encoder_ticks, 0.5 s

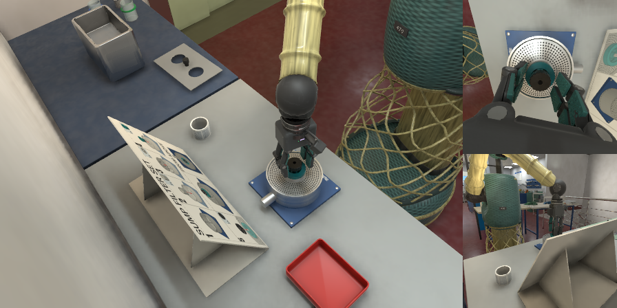R joints 132 -14 43 85 -28 -53 147, 690 265 120, 0 1 -100, 100 -1 0, 56. Torso joints 572. Camera 958 750 875, -14 -60 -79, -93 36 -11
3549,1883,2533,3010,1732,1443,3726,56,572

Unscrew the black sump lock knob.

3548,1883,2531,3010,1731,1445,3726,16,572
